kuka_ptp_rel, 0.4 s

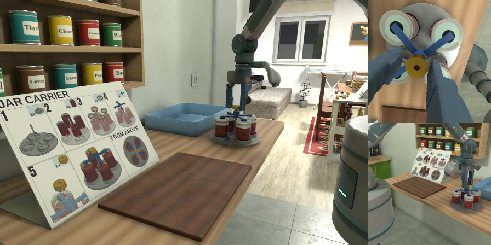R joints 44 44 92 0 44 -117, 460 -419 142, 0 1 -100, -95 30 0, 43. Torso joints 344. Base. Camera 346 700 361, 29 -92 -25, -95 -30 0

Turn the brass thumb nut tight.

PTP_REL {A1 0.34, A2 0.85, A3 -1.81, A4 -0.15, A5 0.85, A6 -30.53}
GRIP(18.8)
